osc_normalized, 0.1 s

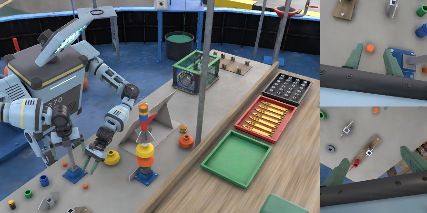R 470 -263 347, 0 1 -100, 56 83 1, 110. L 411 -145 105, -1 -71 -71, -100 2 0, 45. Base. Camera 1379 -828 1300, -48 66 -58, 81 59 0

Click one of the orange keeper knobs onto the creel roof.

[0.000, 0.000, 0.000, 0.000, 0.000, 0.000, -1.00, 0.003, -0.022, -0.054, 0.000, 0.000, 0.000, 0.18, 0.000, 0.000, 0.000]
